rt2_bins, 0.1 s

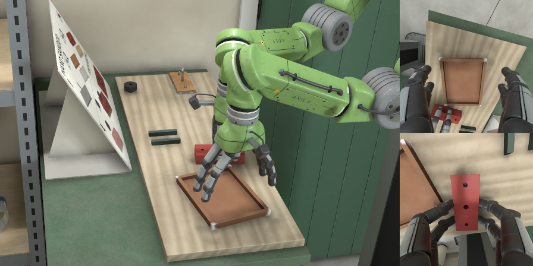R 435 -15 44, 0 0 -100, -15 -99 0, 40, tips 18 -28 146, 18 28 146, -18 28 146, -18 -28 146. L 478 197 104, 0 0 -100, 98 20 0, 126, tips 18 74 147, 18 -74 147, -18 -74 147, -18 74 147. Base. Camera 849 1221 870, -23 -82 -52, -97 24 6

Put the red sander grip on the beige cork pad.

0 128 128 128 128 128 128 207 128 128 128 128 128 128 128 128 128 128 128 128 128 128 128 128 128 128 0 128 128 128 128 128 128 128 128 128 128 128 128 128 128 128
